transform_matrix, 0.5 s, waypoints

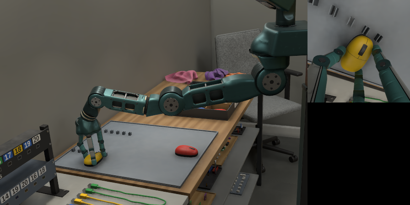R 728 -18 38, -7 3 -100, -94 34 8, 62, tips 0 -38 160, 34 20 164, -34 20 164. Base. Camera 346 1328 701, 10 -94 -32, -99 -8 -7
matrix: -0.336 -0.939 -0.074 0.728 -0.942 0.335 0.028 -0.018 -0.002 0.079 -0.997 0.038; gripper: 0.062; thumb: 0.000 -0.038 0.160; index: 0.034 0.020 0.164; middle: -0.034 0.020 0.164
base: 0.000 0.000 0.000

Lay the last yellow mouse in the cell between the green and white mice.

matrix: -0.336 -0.938 -0.084 0.726 -0.942 0.335 0.031 -0.018 -0.001 0.089 -0.996 0.068; gripper: 0.047; thumb: 0.000 -0.028 0.159; index: 0.030 0.018 0.164; middle: -0.030 0.019 0.164
base: 0.000 0.000 0.001
